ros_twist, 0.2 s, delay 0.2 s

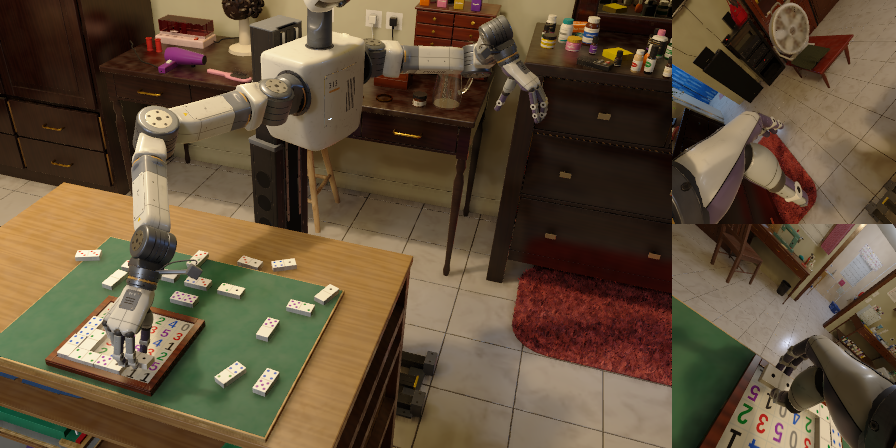R 291 -890 887, 4 -14 -99, 33 -93 14, 24, tips 15 24 125, 24 63 126, 6 63 126, -10 42 56, -22 41 51. L 570 214 1110, 0 0 -100, -100 0 0, 96, tips 15 12 123, 21 -106 124, 4 -106 125, -13 -107 122, -28 -104 102. Base. Camera 1151 -1399 1814, -50 67 -55, 80 60 2

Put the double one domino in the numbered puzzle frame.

right_twist: {linear: {x: 0.004, y: -0.001, z: -0.002}, angular: {x: 0.00, y: 0.00, z: 0.00}}
right_gripper: {position: 0.010}
right_thumb: {thumb_x: 0.000, thumb_y: 0.000, thumb_z: 0.000}
right_index: {index_x: 0.000, index_y: 0.000, index_z: 0.000}
right_middle: {middle_x: 0.000, middle_y: 0.000, middle_z: 0.000}
right_ring: {ring_x: 0.000, ring_y: 0.000, ring_z: 0.000}
right_little: {little_x: 0.000, little_y: 0.000, little_z: 0.000}
left_twist: {linear: {x: 0.000, y: 0.000, z: 0.000}, angular: {x: 0.00, y: 0.00, z: 0.00}}
left_gripper: {position: 0.096}
left_thumb: {thumb_x: 0.000, thumb_y: 0.000, thumb_z: 0.000}
left_index: {index_x: 0.000, index_y: 0.000, index_z: 0.000}
left_middle: {middle_x: 0.000, middle_y: 0.000, middle_z: 0.000}
left_ring: {ring_x: 0.000, ring_y: 0.000, ring_z: 0.000}
left_little: {little_x: 0.000, little_y: 0.000, little_z: 0.000}
cmd_vel: {linear: {x: 0.000, y: 0.000}, angular: {z: 0.00}}
